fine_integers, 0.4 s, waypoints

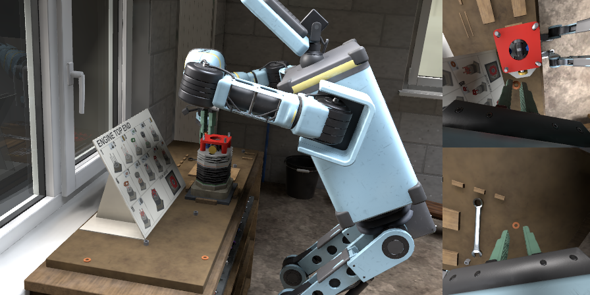R 540 -448 77, 1 0 -100, 50 -86 1, 30. L 432 5 260, -1 -1 -100, -92 40 1, 17. Base. Camera 128 1473 665, 16 -94 -29, -98 -19 7
53974,-44826,7659,30283,8150,145,2969,43169,482,26029,17160,-26179,16,1677,0,0,0

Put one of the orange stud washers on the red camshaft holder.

54010,-44808,7721,30284,8149,155,2969,44907,-2360,26443,17944,-25634,157,1193,4,-3,0
